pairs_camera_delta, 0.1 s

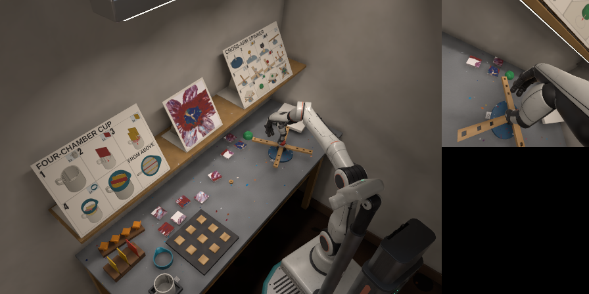R 288 -53 1845, 0 71 70, -54 -59 60, 50, tips 21 31 176, 34 102 178, 9 102 178, -14 57 94, -30 56 84. Base. Camera 2202, 0 -71 -70

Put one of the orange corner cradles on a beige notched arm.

position x=-32 y=-4 z=-29 rotation rx=+0.0 ry=+0.9 rz=+1.2 grip=-1 thumb thumb_x=+0 thumb_y=+0 thumb_z=+0 index index_x=+0 index_y=+0 index_z=+0 middle middle_x=+0 middle_y=-1 middle_z=+0 ring ring_x=+0 ring_y=+0 ring_z=+0 little little_x=+0 little_y=+0 little_z=+0 | base forward=+0 left=+0 turn_left=+0.0
